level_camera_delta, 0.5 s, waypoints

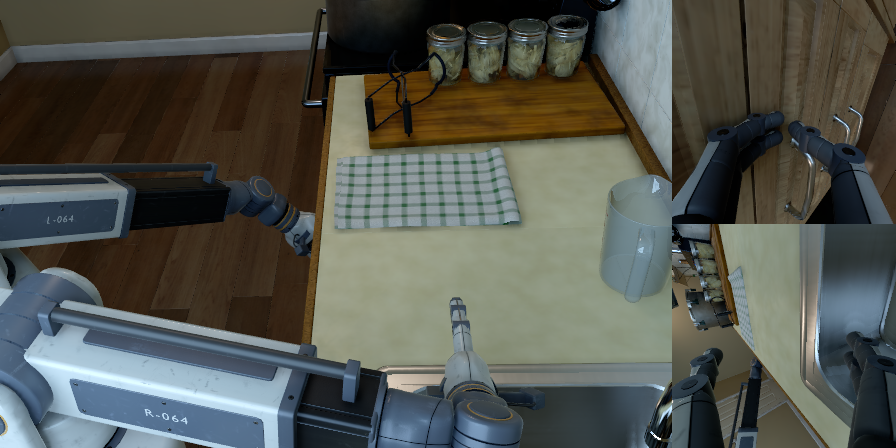R 110 710 606, 3 53 85, -2 85 -53, 126, tips 0 -76 145, 12 73 147, -12 74 146. L -46 993 1157, 72 70 -2, -70 72 3, 4, tips 0 13 146, 12 -8 145, -12 -8 146. Camera 1693, -4 61 79, 100 7 0

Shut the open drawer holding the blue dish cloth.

R501500500500500500500t500501501i500500501m500500500 L499502500500500501505t500500500i500495501m500496502
